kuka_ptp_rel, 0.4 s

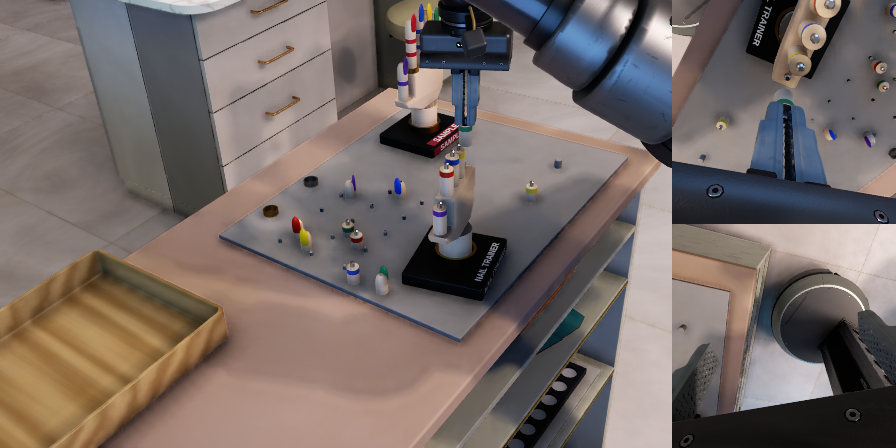R joints 132 34 -110 131 -70 29 -131, 399 -220 261, 0 0 -100, -68 -73 0, 110. L joints 129 38 -115 129 -71 23 132, 421 253 229, 1 0 -100, 72 70 0, 4. Torso joints 742. Camera -331 851 708, 74 -38 -56, -51 -86 -8

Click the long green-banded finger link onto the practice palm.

R: PTP_REL {A1 0.06, A2 -0.04, A3 0.07, A4 0.12, A5 0.03, A6 0.03, A7 0.18}
L: PTP_REL {A1 0.68, A2 1.24, A3 0.09, A4 1.12, A5 -0.47, A6 0.32, A7 -0.13}
L: GRIP(0.2)
